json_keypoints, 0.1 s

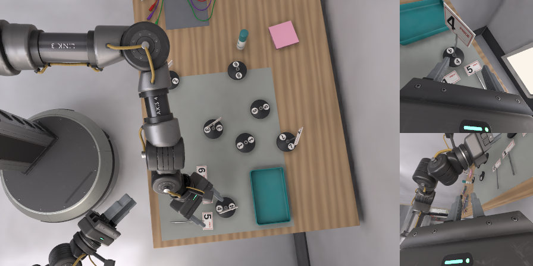R 502 213 134, 11 99 -10, 43 -13 -89, 22. L 685 325 53, 69 -2 -72, 5 -100 7, 76. Camera 623 359 1037, -10 12 -99, 78 63 0
{"right": {"points": [489.5, 94.5, 146.0, 493.2, 216.1, 153.0, 511.3, 210.5, 115.6]}, "left": {"points": [602.1, 327.8, 139.3, 687.6, 277.4, 56.6, 683.2, 373.0, 49.4]}}

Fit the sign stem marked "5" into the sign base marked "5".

{"right": {"points": [489.8, 94.3, 145.8, 493.5, 215.8, 152.9, 511.6, 210.2, 115.5]}, "left": {"points": [604.2, 299.6, 147.3, 689.6, 261.8, 58.0, 669.7, 355.4, 50.9]}}
